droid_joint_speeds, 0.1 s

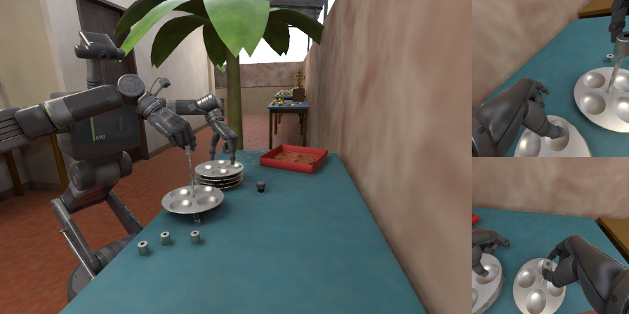R joints 103 29 -76 96 -113 70 -102, 591 -5 216, 0 42 -91, 100 0 0, 8, tips 15 30 124, 16 62 125, 6 45 63, -10 42 56, -22 42 51. L joints 97 47 -80 103 64 -69 64, 588 155 133, 0 -21 -98, -100 0 0, 56, tips 15 2 125, 15 -95 126, 6 -44 74, -10 -40 66, -22 -40 59. Torso joints 176. Base. Camera 1155 -502 407, -58 76 -30, 80 60 -3

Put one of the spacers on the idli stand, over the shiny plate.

[-0.03, 0.00, -0.02, 0.01, -0.03, -0.02, 0.02, 1.00, 0.000, 0.000, 0.000, 0.000, 0.000, 0.000, 0.000, 0.000, 0.000, 0.000, 0.000, 0.000, 0.000, 0.000, 0.000, 0.00, 0.00, 0.00, 0.00, 0.00, 0.00, 0.00, 0.42, 0.000, 0.000, 0.000, 0.000, 0.000, 0.000, 0.000, 0.000, 0.000, 0.000, 0.000, 0.000, 0.000, 0.000, 0.000, 0.000, 0.000, 0.000, 0.00]
